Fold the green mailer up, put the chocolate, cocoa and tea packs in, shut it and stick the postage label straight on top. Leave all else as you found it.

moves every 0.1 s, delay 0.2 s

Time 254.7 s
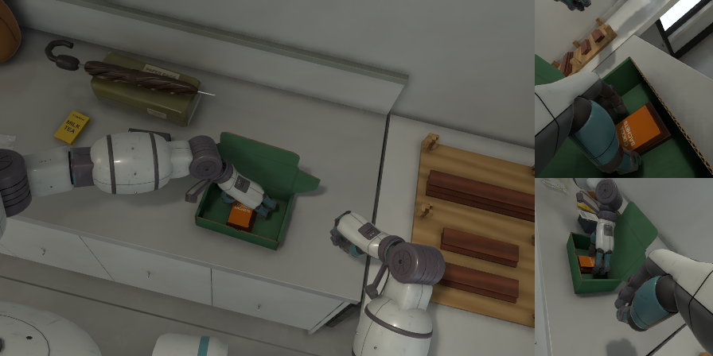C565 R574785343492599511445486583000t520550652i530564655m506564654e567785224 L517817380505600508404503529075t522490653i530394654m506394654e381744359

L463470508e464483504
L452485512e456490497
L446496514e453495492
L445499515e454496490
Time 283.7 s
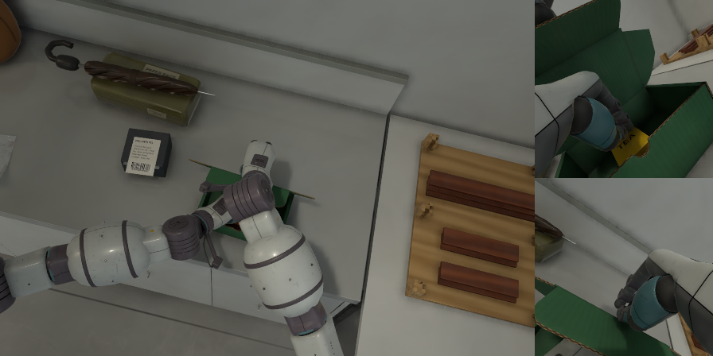C565 R519782385506598521528478594000t520551652i531564655m506563654e562778255 L516817380534585539443552436000t518441649i530436655m505436654e371784310

R523475524496499507500t501506497i500497498m500502499 L493487496t505497499i499509497m501502498e490494505
R532468507500498510500t501491500i501513502m500514502 L484470492t503513502i499493500m500491499e480488508
R540471486504497512500t500480501i500520502m500520501 L472464488t502524503i499480501m499478502e468486506
R545479475505497512500t500480502i500517501m500516501 L463469486t502525504m500482502e461485501
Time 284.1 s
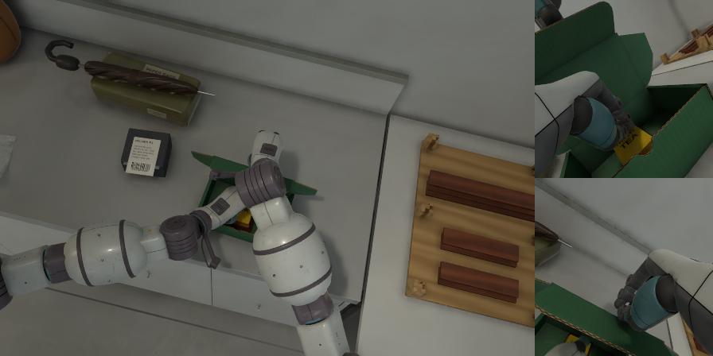C565 R527774392498599516528485595000t520552651i531566654m506566654e565772261 L513812378534586539443552436000t519443649i531436655m506435654e367782312

R547492470504498513500i499510499m500509499 L456481488498499500500i499487500m501489501e456486497
R546500472504498513500m500503500 L453484492496498499500m501498499e455484495
R539516477504498513500t501499500 L452486494493496499500e455483495
R530529483504498511500 L453485496490495498500e459481495
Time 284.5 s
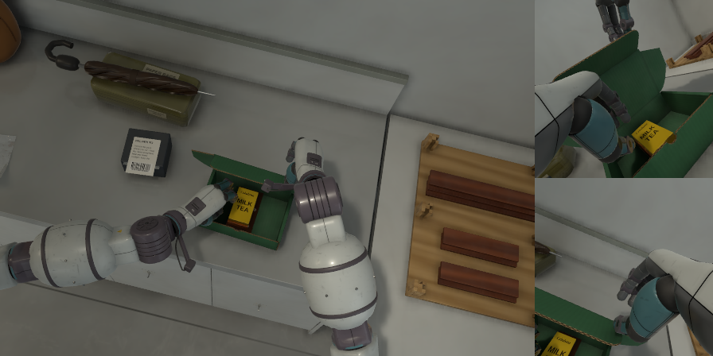C565 R546768381479595522528484595030t520532653i531583655m506583654e577770244 L496801372534586538444551434029t521467653i530418655m506417655e349776310

R516524490502499507500i499499500 L458478502489494498500e465477501
R506508496t500500501 L465469512489493498500e473472509
L478465522488493498500
L488464530488494498500
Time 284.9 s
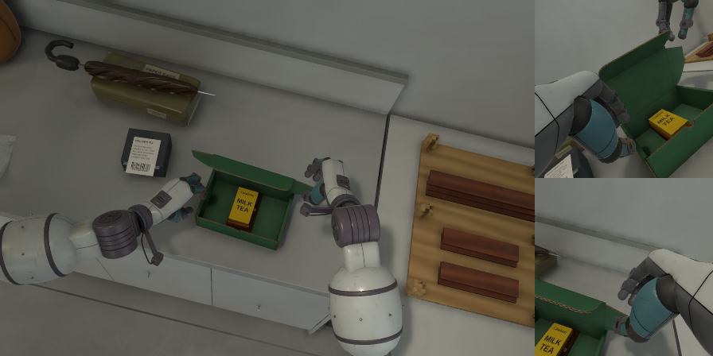C565 R554775377468591525528484595031t521532653i530583655m506583654e579772232 L478791372535589528452543423030t521467653i530417655m506417655e334766310

L494462534488494498500
L497461535488494498500
L501465535489494498500e514480526
L507472535489493498500e521484525
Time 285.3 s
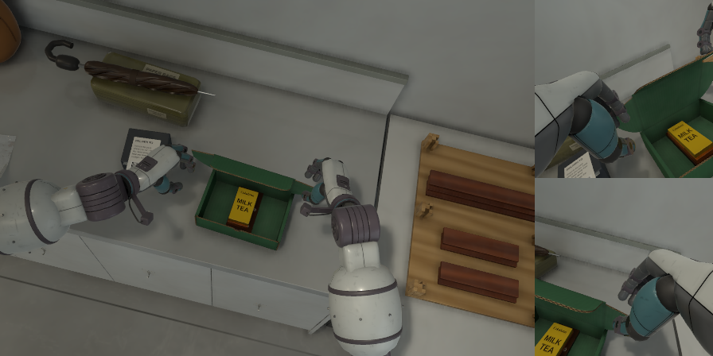C565 R554776377469592525528484595030t521532654i529583655m506583654e579772232 L474776385537592515461530413030t521467653i530417655m506417655e335757320

L519493531489493498500
L529511525490494498500
L522516513494496499500
L509506504
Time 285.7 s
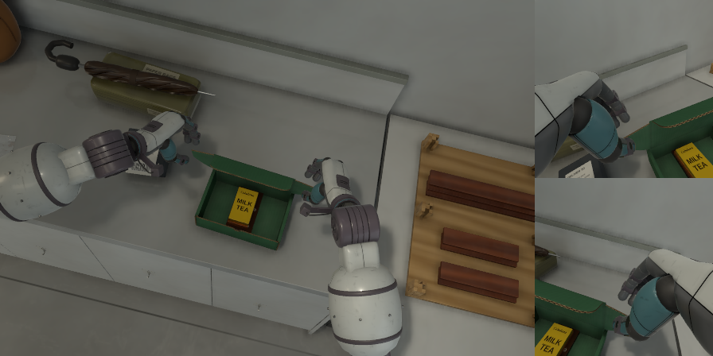C565 R553776377469592525528484595030t521532654i529583655m506583654e579772232 L481772398539592504470516406030t521467653i530417655m506417655e347754329

hold
hold
hold
hold
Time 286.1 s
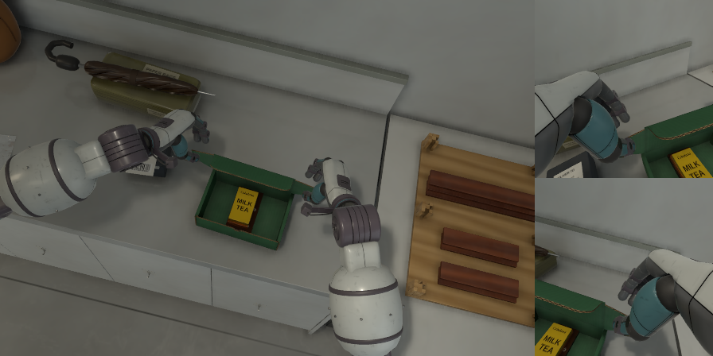C565 R553775377469592525528484595030t521532654i529583655m506583654e579772232 L483773399540592503472516405030t521467653i530417655m506417655e349756329

hold
L501501500
hold
hold
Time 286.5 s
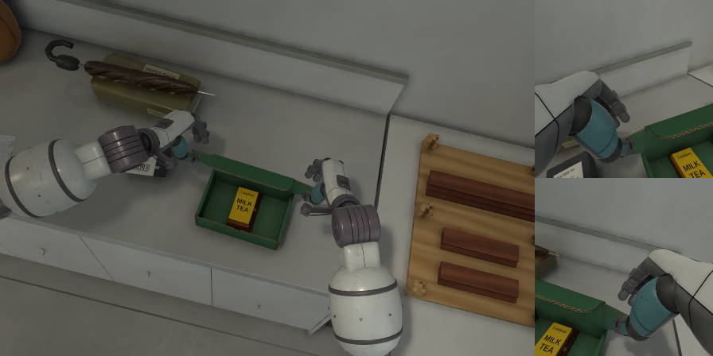C565 R554776377469592525528484595030t521532654i529583655m506583654e579772232 L483773399540592503472516405030t521467653i530417655m506417655e350756329

hold
L501501500
Re504496499
R499500501e515485496
Re523476494
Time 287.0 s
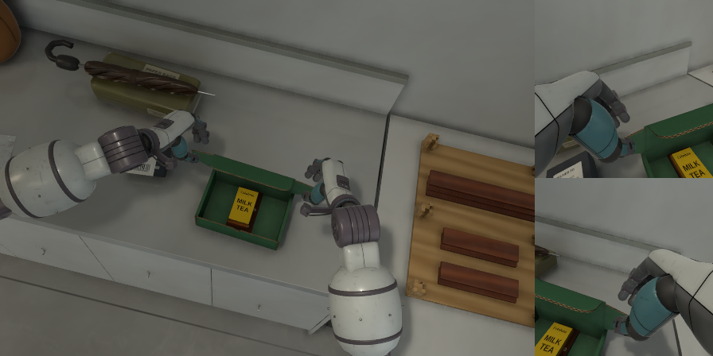C565 R553776377469592525528484595030t521532654i529583655m506583654e580771232 L484773399540592503472516405030t521467653i530417655m506417655e350756329

Re524473493
R501501499e523472494
Re522472495
Re518475496
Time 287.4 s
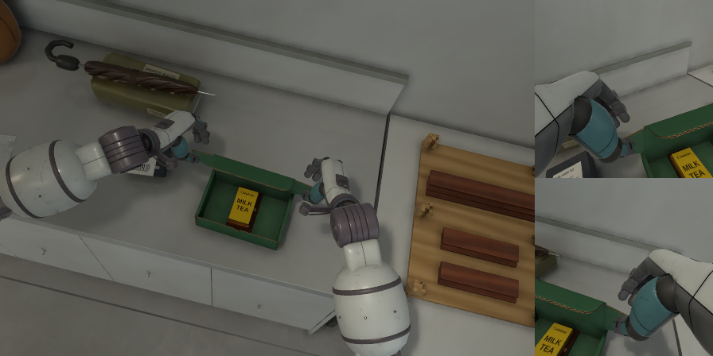C565 R553775377469592525528484595030t521532654i529583655m506583654e589760230 L484773399540592503472516405030t521467653i530417655m506417655e350756329

R500500500
hold
hold
hold
